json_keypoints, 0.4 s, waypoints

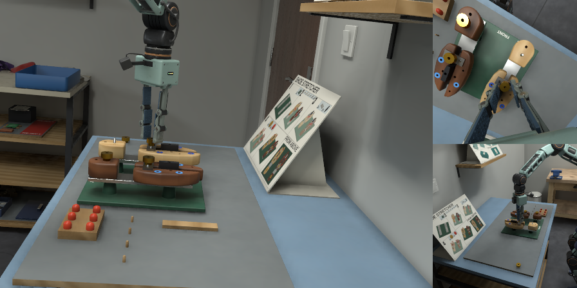R 504 360 931, 0 0 -100, -70 72 0, 32. Base. Camera 546 -853 1229, 9 96 -25, 99 -7 10
{"arm": {"points": [503.6, 360.3, 1051.2, 521.8, 341.4, 931.2, 485.6, 378.7, 931.1]}, "base": [0.0, 0.0, 0.000]}

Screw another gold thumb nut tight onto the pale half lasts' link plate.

{"arm": {"points": [504.1, 360.4, 1051.2, 516.6, 349.3, 931.3, 491.7, 370.8, 931.2]}, "base": [0.0, 0.1, 0.000]}
